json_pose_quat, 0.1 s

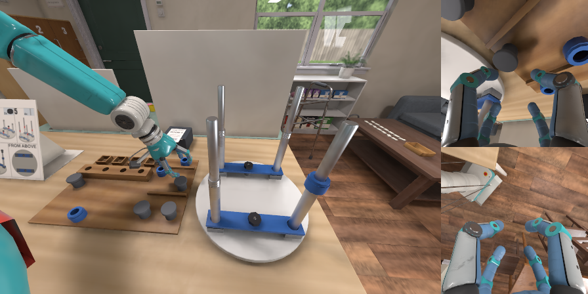R 297 -400 1236, 0 0 -100, 1 -100 0, 47, tips 0 -30 123, 29 0 123, 0 30 123, -30 0 123. L 392 367 874, 31 -24 -92, -49 79 -37, 65, tips 0 40 123, 39 0 123, 0 -39 123, -39 0 123. Base. Head 32 36. Camera 150 46 1222, 69 43 -59, 53 -85 0
{"right": {"position": [0.297, -0.400, 1.236], "rotation": [0.001, 1.000, 0.003, -0.001], "gripper": 0.047, "thumb": [0.000, -0.030, 0.123], "index": [0.029, 0.000, 0.123], "middle": [0.000, 0.030, 0.123], "ring": [-0.030, 0.000, 0.123]}, "left": {"position": [0.392, 0.367, 0.874], "rotation": [0.114, -0.280, 0.939, -0.162], "gripper": 0.065, "thumb": [0.000, 0.040, 0.123], "index": [0.039, 0.000, 0.123], "middle": [0.000, -0.039, 0.123], "ring": [-0.039, 0.000, 0.123]}, "base": [0.000, 0.000, 0.000], "head": [0.558, 0.629]}

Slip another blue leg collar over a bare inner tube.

{"right": {"position": [0.296, -0.400, 1.236], "gripper": 0.046, "middle": [0.000, 0.029, 0.123]}, "left": {"position": [0.395, 0.370, 0.876], "rotation": [0.131, -0.350, 0.908, -0.187], "gripper": 0.066, "thumb": [0.000, 0.039, 0.122], "middle": [0.000, -0.040, 0.123]}}
